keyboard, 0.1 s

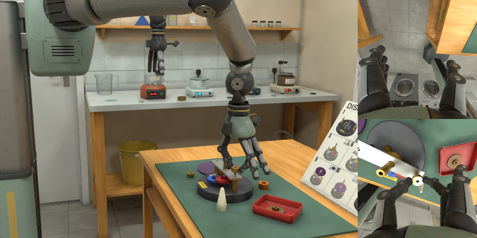R 162 357 1002, -1 100 -1, 74 0 -67, 19, tips 0 -19 144, 23 85 143, 0 18 146, -23 77 146. L -90 154 1670, 0 100 0, 28 0 -96, 126, tips 0 76 145, 23 -74 147, 0 -74 147, -23 -74 147. Base. Camera 1320, 0 22 98, 100 -1 0

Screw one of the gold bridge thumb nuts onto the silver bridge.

R> f3 s1 x15
